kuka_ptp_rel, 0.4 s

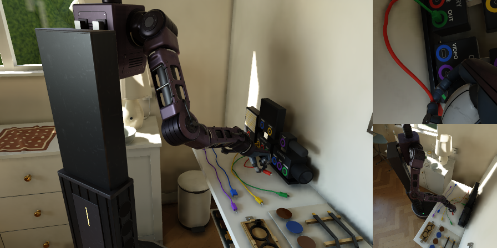R joints -28 26 19 92 -11 -37 18, 268 -497 46, -10 -50 -86, 95 -29 5, 0, tips 14 31 91, 15 46 92, 5 37 56, -8 35 49, -18 34 45. Torso joints 895. Base. Camera -599 -649 592, 80 46 -39, 50 -87 1

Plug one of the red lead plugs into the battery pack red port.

PTP_REL {A1 -2.30, A2 7.25, A3 -7.64, A4 1.19, A5 5.63, A6 7.93, A7 -4.61}
SET_thumb({thumb_x -1.0, thumb_y -2.1, thumb_z 1.9})
SET_index({index_x -0.7, index_y 1.8, index_z 2.0})
SET_middle({middle_x 0.0, middle_y -0.2, middle_z 1.0})
SET_ring({ring_x 0.0, ring_y -1.1, ring_z 1.2})
SET_little({little_x 0.7, little_y 0.0, little_z -0.3})
